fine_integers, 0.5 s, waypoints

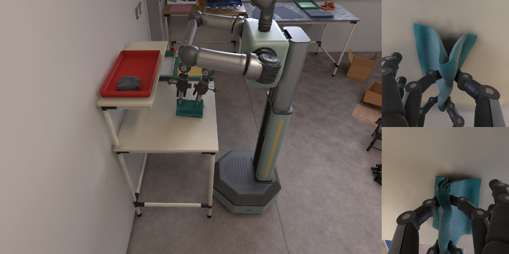R 500 -54 95, 16 15 -98, 1 -99 -15, 4, tips 0 -13 145, 23 78 145, 0 9 146, -23 84 143. L 392 -51 94, 29 -3 -96, 2 100 -2, 5, tips 0 19 143, 23 -77 145, 0 -4 145, -23 -77 145. Base. Camera 366 1243 1039, 4 -74 -67, -100 -3 -2
50023,-5373,9548,-29859,-24,-2356,449,0,-1295,14473,2303,7796,14504,0,924,14601,-2303,8417,14300,39213,-5116,9419,287,28461,-384,547,0,1895,14344,2303,-7737,14511,0,-421,14495,-2303,-7729,14518,0,0,0

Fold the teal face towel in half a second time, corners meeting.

49962,-2928,13531,-26417,-697,-2107,0,0,1193,13136,2303,7761,14520,0,-2650,12297,-2303,8967,13910,39185,-2993,13439,-321,28517,3184,0,0,-287,13398,2303,-7827,14496,0,2826,12349,-2303,-7819,14503,-67,-63,-3
